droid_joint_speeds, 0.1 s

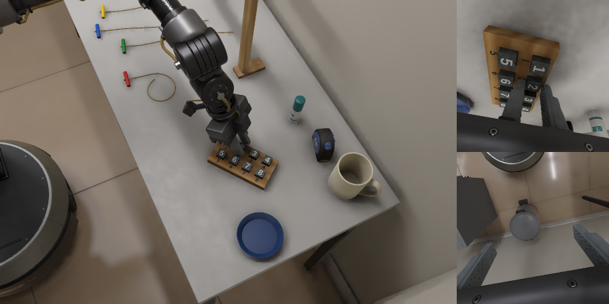R joints 140 -9 -113 85 -62 52 -172, 454 53 1053, 0 0 -100, 0 100 0, 110. L joints 12 98 -30 89 -52 -5 124, 403 749 795, 33 24 -91, -58 81 0, 23. Torso joints 593. Camera 802 468 1750, -37 23 -90, 44 90 5

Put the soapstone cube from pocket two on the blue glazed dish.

[0.00, 0.00, 0.00, 0.00, 0.00, 0.00, 0.00, 0.00, 0.00, 0.00, 0.00, 0.00, 0.00, 0.00, 0.00, 1.00, 0.000]
